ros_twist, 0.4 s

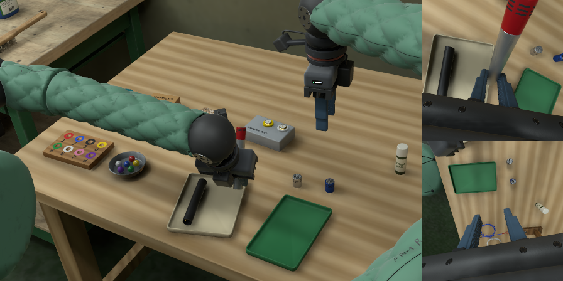R 774 -54 257, 0 0 -100, 97 22 0, 40. L 715 117 78, 47 13 -87, 31 -95 2, 19. Camera -45 -472 900, 61 52 -60, 58 -81 -11

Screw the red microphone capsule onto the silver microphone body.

right_twist: {linear: {x: 0.003, y: -0.011, z: 0.002}, angular: {x: 0.00, y: 0.00, z: 0.00}}
right_gripper: {position: 0.040}
left_twist: {linear: {x: -0.035, y: 0.012, z: -0.009}, angular: {x: -0.22, y: 0.64, z: 0.02}}
left_gripper: {position: 0.000}
